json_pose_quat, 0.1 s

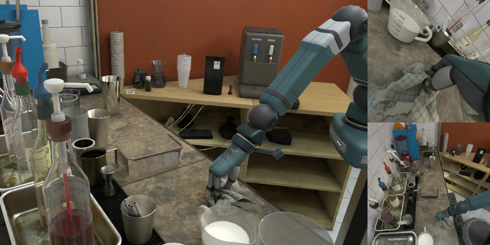R 506 425 918, 6 4 -100, 76 65 7, 0, tips 21 41 124, 22 56 127, 7 48 124. Camera 501 1145 1445, 14 -90 -41, -98 -18 5
{"arm": {"position": [0.506, 0.425, 0.918], "rotation": [0.017, 0.419, 0.907, 0.030], "gripper": 0.000, "thumb": [0.021, 0.041, 0.124], "index": [0.022, 0.056, 0.127], "middle": [0.007, 0.048, 0.124]}}

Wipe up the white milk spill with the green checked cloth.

{"arm": {"position": [0.476, 0.443, 0.914], "rotation": [0.017, 0.395, 0.918, 0.031], "thumb": [0.021, 0.080, 0.101], "index": [0.019, 0.023, 0.110], "middle": [0.005, 0.038, 0.118]}}
